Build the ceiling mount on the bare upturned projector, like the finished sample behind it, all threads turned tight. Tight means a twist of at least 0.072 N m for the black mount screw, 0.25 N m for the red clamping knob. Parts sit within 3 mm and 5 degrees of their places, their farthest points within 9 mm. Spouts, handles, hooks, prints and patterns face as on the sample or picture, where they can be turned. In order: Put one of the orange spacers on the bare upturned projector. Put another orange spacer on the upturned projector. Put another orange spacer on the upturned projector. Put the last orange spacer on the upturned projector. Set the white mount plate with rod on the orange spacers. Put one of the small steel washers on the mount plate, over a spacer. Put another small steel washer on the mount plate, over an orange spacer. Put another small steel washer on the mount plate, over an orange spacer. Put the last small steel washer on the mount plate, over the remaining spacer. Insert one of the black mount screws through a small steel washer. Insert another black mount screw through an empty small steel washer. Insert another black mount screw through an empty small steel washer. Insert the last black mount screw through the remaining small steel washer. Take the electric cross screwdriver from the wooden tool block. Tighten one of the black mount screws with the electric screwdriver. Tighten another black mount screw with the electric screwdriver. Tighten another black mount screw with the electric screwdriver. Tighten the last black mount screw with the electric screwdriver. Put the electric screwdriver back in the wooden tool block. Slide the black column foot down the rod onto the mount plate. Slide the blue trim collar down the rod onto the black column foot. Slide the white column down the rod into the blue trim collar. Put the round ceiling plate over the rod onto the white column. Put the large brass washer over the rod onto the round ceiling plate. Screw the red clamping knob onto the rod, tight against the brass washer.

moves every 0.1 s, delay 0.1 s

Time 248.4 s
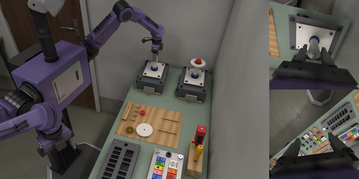C542 R431681366500600500570500571094e352652352 L534722587500600500527500596048e481618543

L499454490500498500500
L498452475500497500500
L496463456500496500500
L495481440500495501500
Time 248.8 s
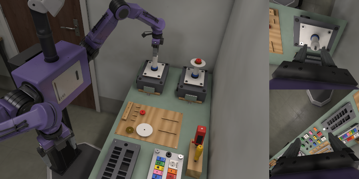C542 R431681366500600500570500571094e352652352 L534709584501600500526500597048e476612539

L494502431500494501500
L494518427500494501500e494496455
L493529428500494500540e497501456
L493534429499493500540e500504458
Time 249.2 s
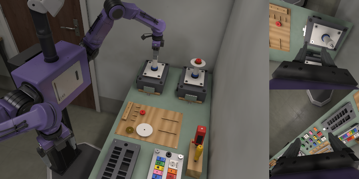C542 R430681366500600500570500571094e352652352 L532706565500600501521499598048e471608527

L493537430499493500540
L493538430499493500514
L493539431499493500500
L494539431499493500500
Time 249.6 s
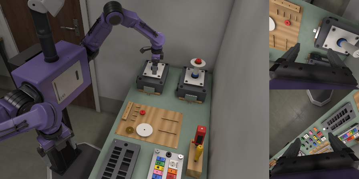C542 R431681366500600500570500571094e352652352 L530717544500600501514499599094e472610514

L494540431500493500500
L494539431500493500500
L493539431500493500500e503522462
L493539430499493500500e502524462
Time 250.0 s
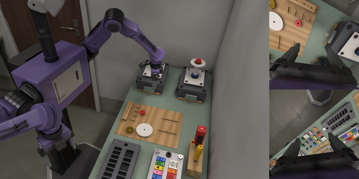C542 R431681366500600500570500571094e352652352 L528729523500600501506499600094e473614503

L493539430499493500500e503524467
L493539430499493500500e507523476
L494539431499494500500e509523481
L494539431499494500500e510524483
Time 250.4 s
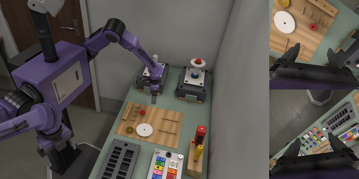C542 R431681366500600500570500571094e352652352 L526741502500600501498499600094e473621492

L494539431499494500500e511527484
L494538431499494500500e512529484
L495535436499495500500e511529486
L496529446e509526488
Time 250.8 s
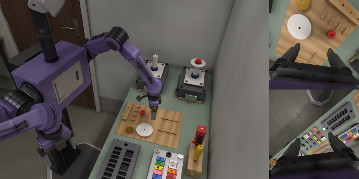C542 R431681366500600500570500571094e352652352 L524753481500600501492499600094e476629487

L497521461499498499500e507519492
hold
L499505490
hold
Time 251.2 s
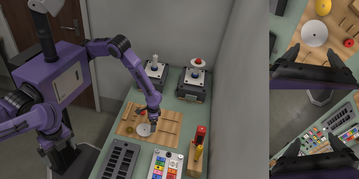C542 R431681366500600500570500571094e352652352 L523760467500600500489500599094e479636483

hold
hold
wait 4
L500509500
L500518500
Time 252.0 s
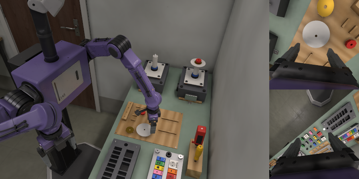C542 R431681366500600500570500571094e352652352 L523761466500600500489500599094e479636483

L500525501
L500526501500499500500
L498521500
L496516500
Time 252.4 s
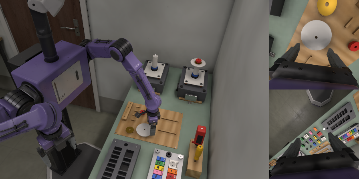C542 R431681366500600500570500571094e352652352 L523767466500600500489500599094e481641483

L493509499500500500500
L491505499
L492502499
hold
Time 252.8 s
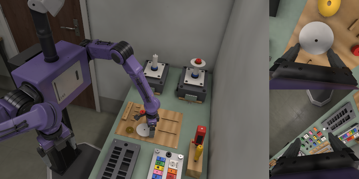C542 R431681366500600500570500571094e352652352 L522771466500600500488500599094e482643482

hold
hold
hold
L500499500500500500484
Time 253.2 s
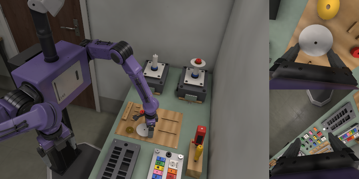C542 R431681366500600500570500571094e352652352 L520771466500600500488500599094e481643482

hold
hold
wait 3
L501489503
L502478509
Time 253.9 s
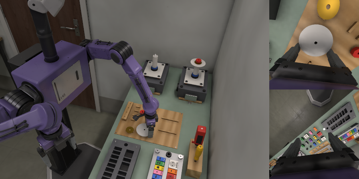C542 R431681366500600500570500571094e352652352 L520771466500600500488500599092e481643481

L506466525500501500500
L510460541
L514457555500502501500
L516457563500502501500
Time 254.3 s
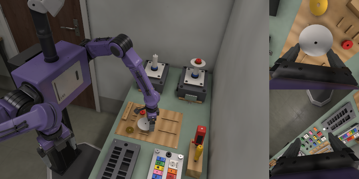C542 R431681365500600500570500571094e352652352 L522761473501600500489500599092e481636486

L516458566500502501500
L516459568500502500500
L516460568500503500500
L516460568
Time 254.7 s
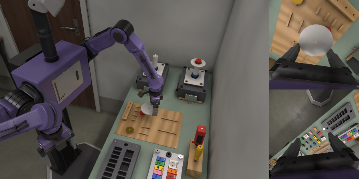C542 R431681366500600500570500571094e352652352 L528749493500600500491500600092e482625499

L516460568501503501500
L517460568501503501500
L517460569501503500500
L517460569500503500500e491485538
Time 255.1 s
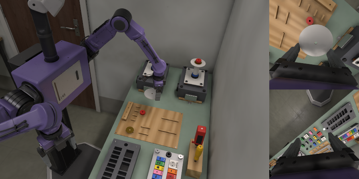C542 R431681366500600500570500571094e352652352 L533737513500600500495500600092e481617513

L517460569e491488536
L517460569500503500500e491491535
L517460569e492493536
L516461569501503500500e492496536
